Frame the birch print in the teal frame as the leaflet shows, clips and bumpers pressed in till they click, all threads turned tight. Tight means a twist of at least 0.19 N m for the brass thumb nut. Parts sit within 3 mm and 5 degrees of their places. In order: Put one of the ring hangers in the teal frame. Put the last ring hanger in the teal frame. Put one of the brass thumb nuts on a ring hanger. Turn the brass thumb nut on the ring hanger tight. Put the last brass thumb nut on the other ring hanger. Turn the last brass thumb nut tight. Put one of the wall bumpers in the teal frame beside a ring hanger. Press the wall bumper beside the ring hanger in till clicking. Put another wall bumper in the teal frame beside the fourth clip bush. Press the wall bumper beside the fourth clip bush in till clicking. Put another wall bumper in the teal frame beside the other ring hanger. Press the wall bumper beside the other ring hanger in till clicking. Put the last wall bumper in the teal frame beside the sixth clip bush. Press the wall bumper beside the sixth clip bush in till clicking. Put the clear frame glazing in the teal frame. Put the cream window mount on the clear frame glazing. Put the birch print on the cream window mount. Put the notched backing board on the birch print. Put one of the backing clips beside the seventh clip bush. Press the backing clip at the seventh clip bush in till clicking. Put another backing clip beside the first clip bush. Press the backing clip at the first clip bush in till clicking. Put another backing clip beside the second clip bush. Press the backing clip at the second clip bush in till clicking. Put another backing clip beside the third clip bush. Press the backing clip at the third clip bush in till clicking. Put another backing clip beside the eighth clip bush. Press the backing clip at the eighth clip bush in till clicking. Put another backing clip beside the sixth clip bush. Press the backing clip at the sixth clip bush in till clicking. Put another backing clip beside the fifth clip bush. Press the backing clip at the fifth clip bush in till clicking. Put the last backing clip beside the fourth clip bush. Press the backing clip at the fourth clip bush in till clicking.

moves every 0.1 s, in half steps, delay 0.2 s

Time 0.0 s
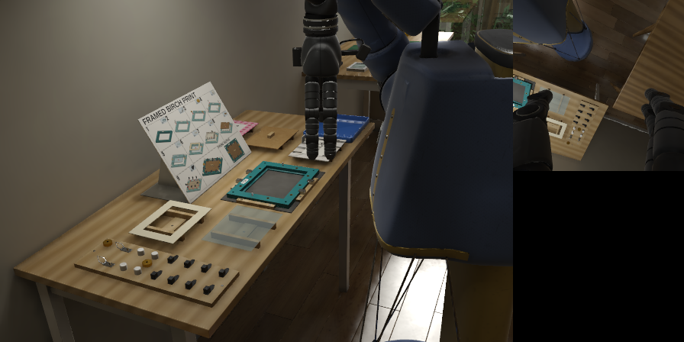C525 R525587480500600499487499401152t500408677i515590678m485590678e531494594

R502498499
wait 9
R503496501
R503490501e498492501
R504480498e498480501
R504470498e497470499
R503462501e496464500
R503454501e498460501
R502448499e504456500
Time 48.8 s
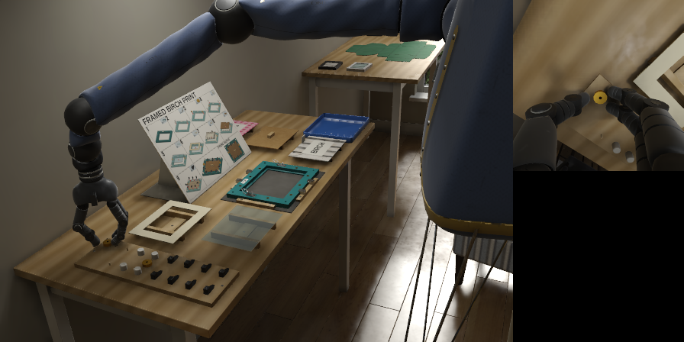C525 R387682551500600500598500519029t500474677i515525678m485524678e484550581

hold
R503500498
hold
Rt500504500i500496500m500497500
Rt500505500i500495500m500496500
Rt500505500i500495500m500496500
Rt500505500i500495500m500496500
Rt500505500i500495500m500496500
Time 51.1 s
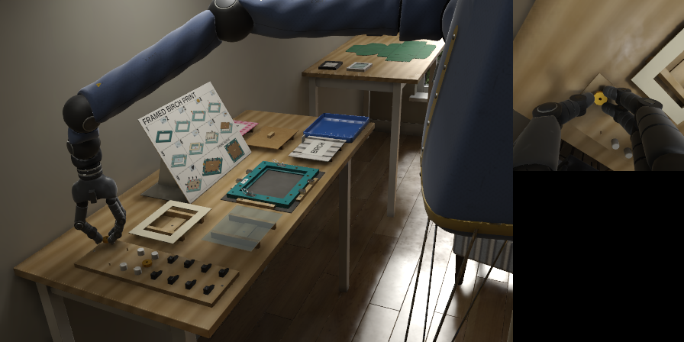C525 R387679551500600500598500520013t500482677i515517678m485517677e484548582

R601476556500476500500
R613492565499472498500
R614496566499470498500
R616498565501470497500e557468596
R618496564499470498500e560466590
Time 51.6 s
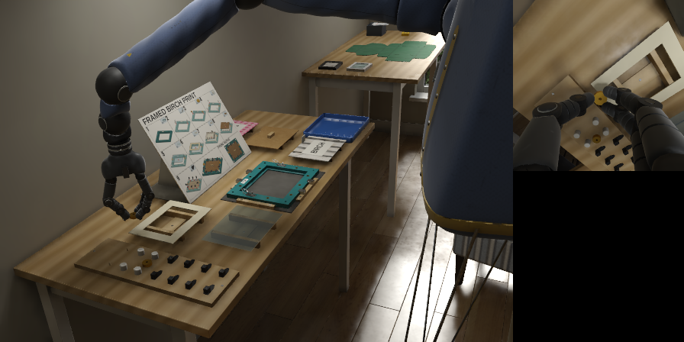C525 R408669563499600500593501537013t500482677i515517678m485517677e495532609

R619498566498470497500
R619498566499470498500
R617498567501470497500
R616496565501472497500
R614496567499472498500e578480573
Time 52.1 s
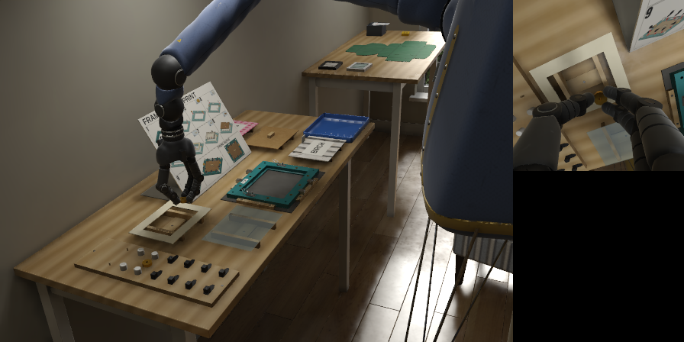C525 R439669581499600500579501562012t500482677i515517678m485517677e514523636

R616498565499470498500
R615498564501470497500
R608502561501472497500
R588518548501478497500e573534562
R562532534501486497500e561566558
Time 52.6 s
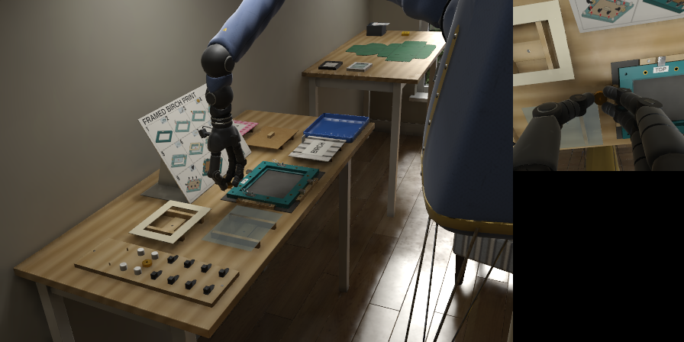C525 R471669600499600500559500581012t500482677i515517678m485517677e537517656

R532532517501492497500e537562538
R509522503e515544519
R501508497e500522504
Re502508503
R502496496501500502500
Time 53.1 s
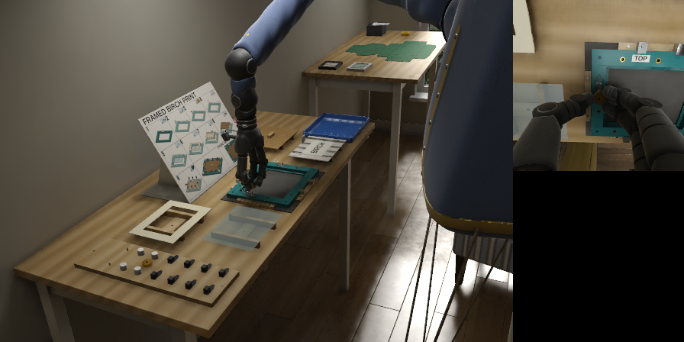C525 R485676608501600500548500588012t500482677i515517678m485517677e550528668

hold
hold
hold
hold
R498496497
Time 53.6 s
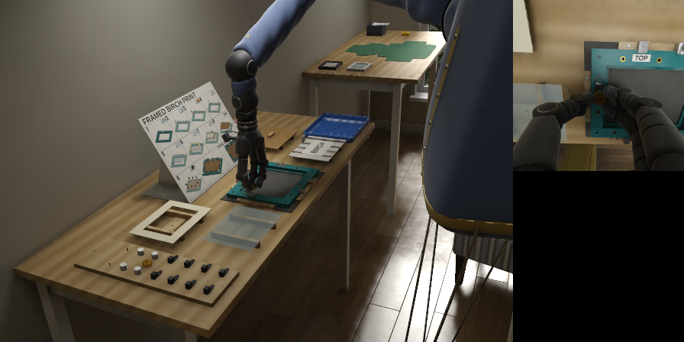C525 R485676608500600500548500588012t500482677i515517678m485517677e551529669

hold
hold
R502496496
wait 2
R501500497500502500500
R497504495500504500500e499516503
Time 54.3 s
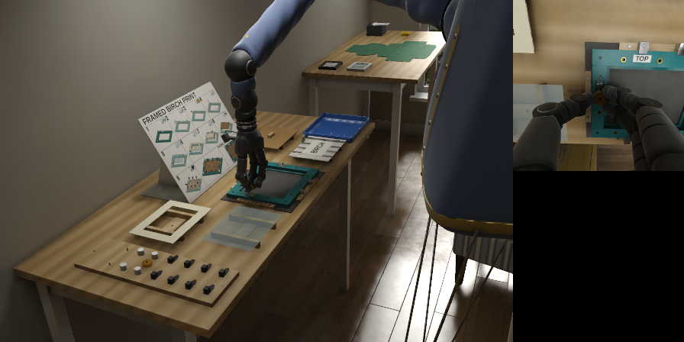C525 R485676608500600500548500588012t500482677i515517678m485517677e550529668

R497504495500504500500e500524504
R501504497e508528509
R501504497e508528509
R501504497e507528507
R501502497e507526507
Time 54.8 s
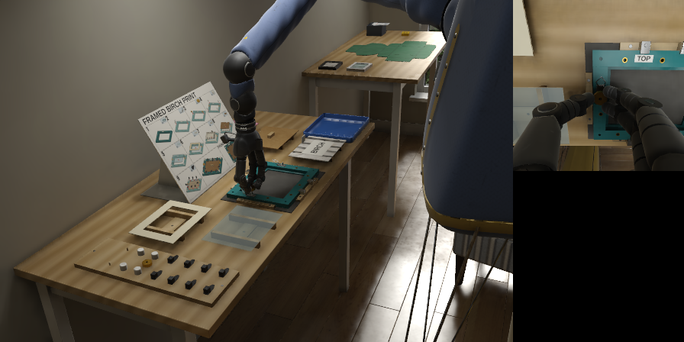C525 R484678608500600500550500587012t500482677i515517678m485517677e550533669

R503504498e511528510
R501502497e506522506
R503504498e506514506
R501502497
R502504496
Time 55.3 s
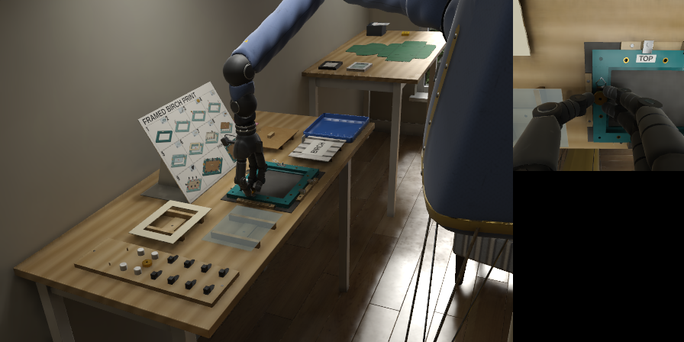C525 R484680608501600500550500587012t500482677i515517678m485517677e552539671

R501502497
hold
hold
R502498499500532500500
R500498500500562500500
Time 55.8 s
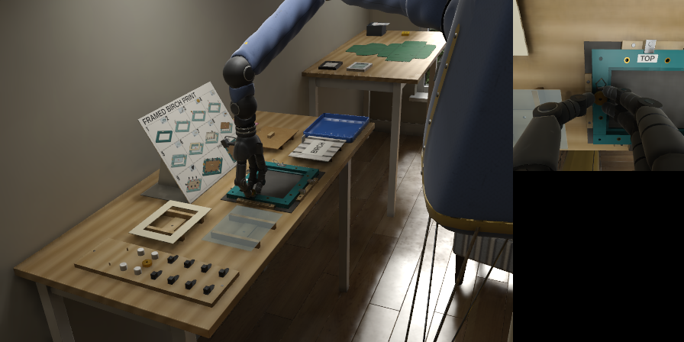C525 R484681608500600500550500587012t500482676i515517678m485517677e552540671

R500498500500572500500
R500498500502568499500e505514504
R502498499502544499500
R501498497
hold
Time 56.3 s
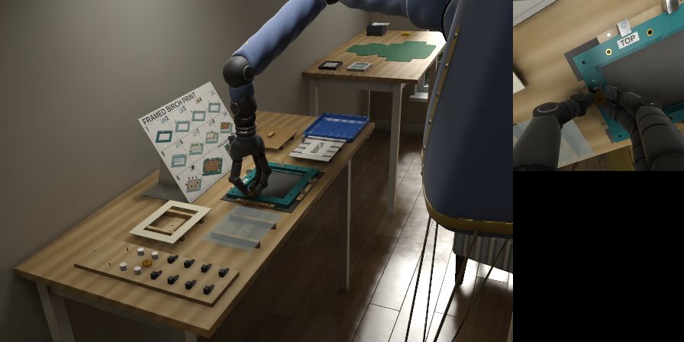C525 R484681608500600499585500553012t500482676i515516678m485517677e554543672

hold
Rt500502499i500497499m500498499
Rt500501500i500500501m500500501
Rt500499500i500502500m500502500
Rt500497500i500503500m500503500
Rt500498500
hold
R501494497t500499500m500499500
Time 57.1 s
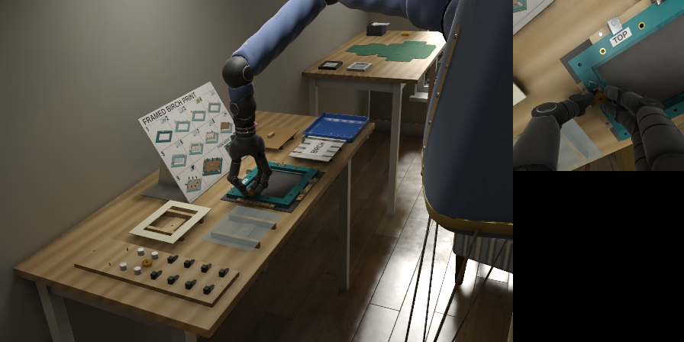C525 R484681608501600500588500547017t500480677i515519678m485519678e553543672

R502486496m500499500
R502480496
R501478497m500501501
R501484497
R502490499
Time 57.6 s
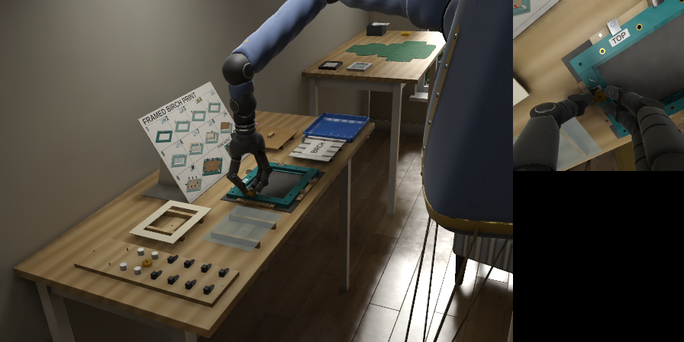C525 R484678608501600500588500547018t500479677i515520678m485519678e554542672

hold
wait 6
Rt500497500i500503500m500502500
hold
hold
hold
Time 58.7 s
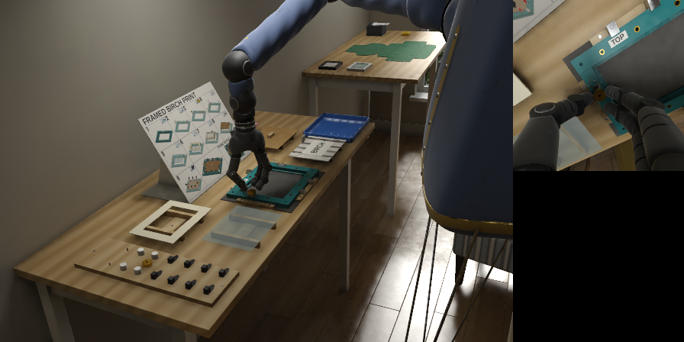C525 R484677608501600500588500547021t500477677i515521678m485521679e554541672

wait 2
R503494498501496502500
R503492498501486502500
R502492496500470500500e500490500
R502496496500452500500e495490496
R501506497500452500500
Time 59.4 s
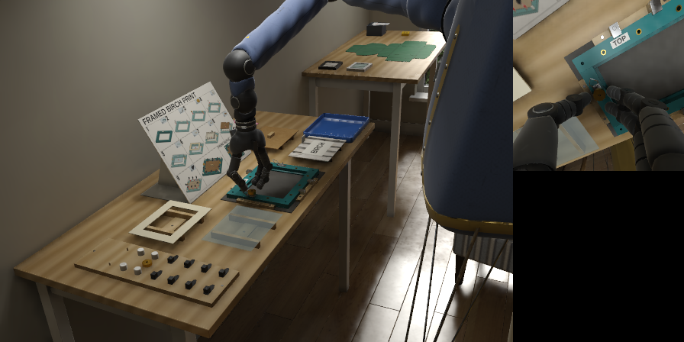C525 R484676608500600500585500553024t500476677i515523678m485522679e555541673

R502518496500468500500
R502520496500484500500
R502516499
R502508499
hold
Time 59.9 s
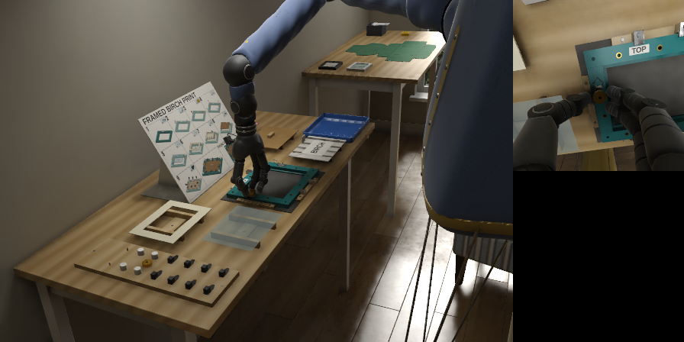C525 R484680608501600500565500576024t500476677i515523678m485522679e553541671

R501498497
hold
hold
R501496497500488500500
R501496497500476500500
R502496496500472500500
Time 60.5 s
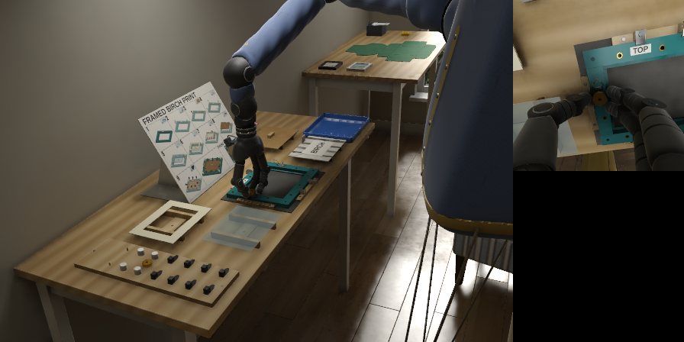C525 R484681608500600500564500577024t500476677i515523678m485522679e553542671

R502498496500472500500
R502498496500474500500e505512504
R502498499500476500500e514524510
R502498499501484502500
hold
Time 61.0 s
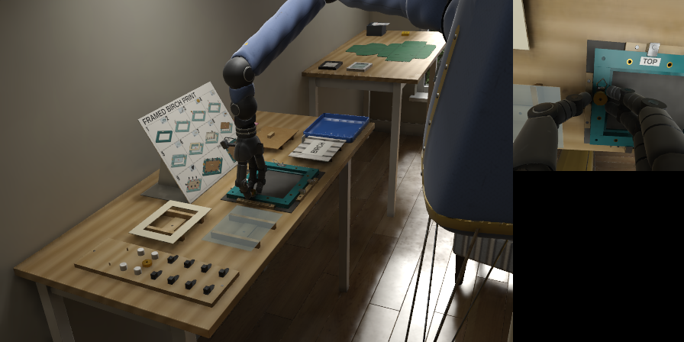C525 R484681607501600500542500591024t500476677i515523678m485522679e553542671

R502496496500500500500
hold
hold
R501496497500496500500
R501496497500492500500
hold
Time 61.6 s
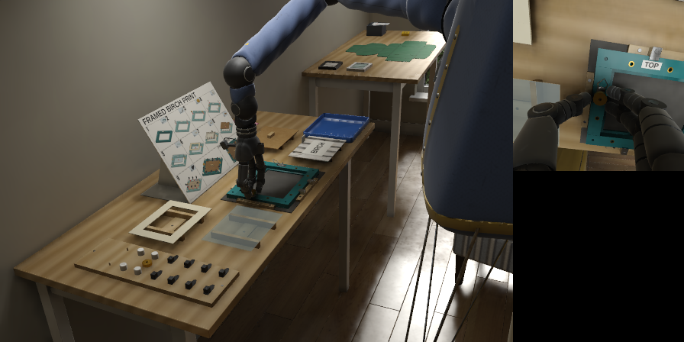C525 R485681608500600500538500593024t500476677i515523678m485522679e554544672

hold
R502498499500496500500
R502498499500492500500
R503498498500494500500
R502496496
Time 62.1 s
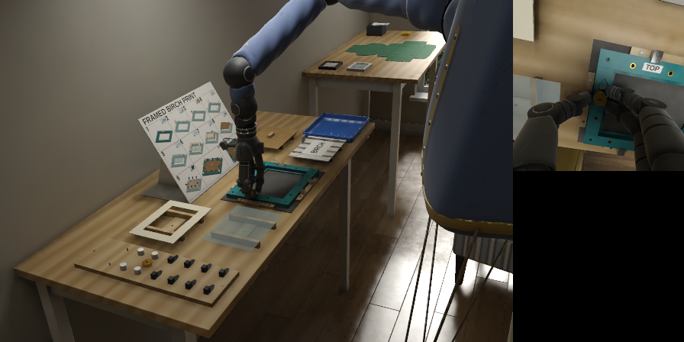C525 R484681608500600500533500595024t500476677i515523678m485522679e554543672

hold
hold
R501498497500512500500
R502496499500522500500
R502488499500520500500
R501478497501516502500
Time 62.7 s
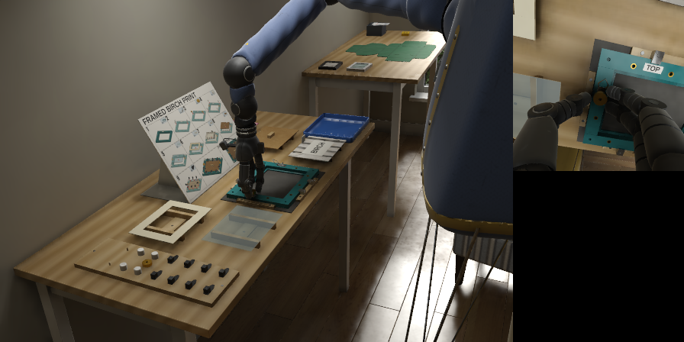C525 R484681607500600500534500594024t500476677i515523678m485522679e554544672

R501478497501514502500
R501484497500512500500
R501490497500508500500
hold
hold
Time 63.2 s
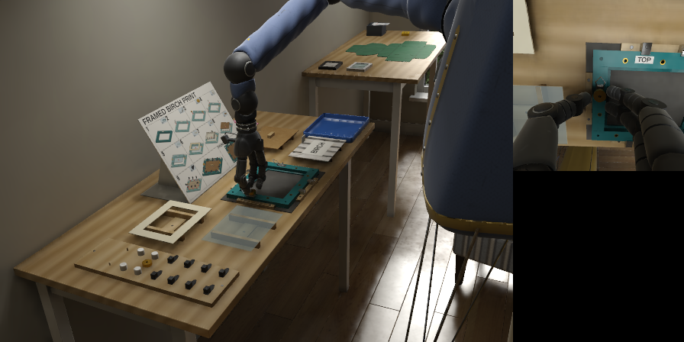C525 R484678608500600500549500587024t500476677i515523678m485522679e555543673

Rt500504500i500495500m500495500
Rt500505500i500494500m500494500
Rt500505500i500494500m500494500
Rt500505500i500494500m500494500
Rt500505500i500494500m500494500
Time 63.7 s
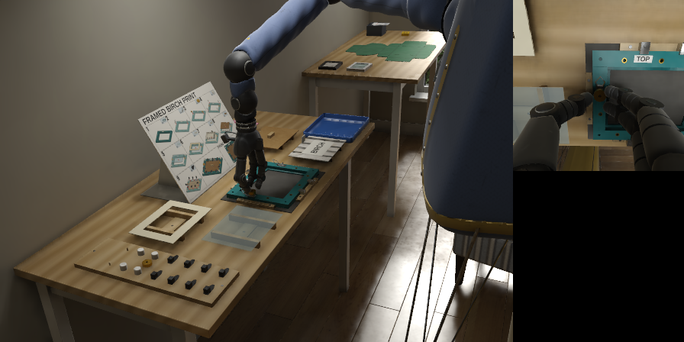C525 R484677608500600500550500587016t500480677i515518679m485518679e556543673

Rt500505500i500494499m500494499
Rt500505500i500494499m500493499
Rt500505500i500494500
Rt500505500m500496500
Rt500502499i500499499m500499499
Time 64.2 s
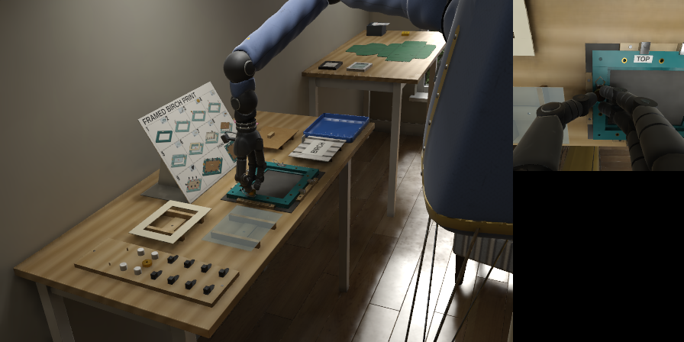C525 R484677608500600500550500587000t500487677i515510678m485509678e555543673

R502496496502494499500t500505498i500496498m500495499
R503496493502462499500t500509496i500493497m500492497
R502498492499426498500t500511496i500492497m500491497e492490495
R503498493499410498500t500507497i500495498m500494498
R505496497500408500500t500501500i500500501m500499500e496480498
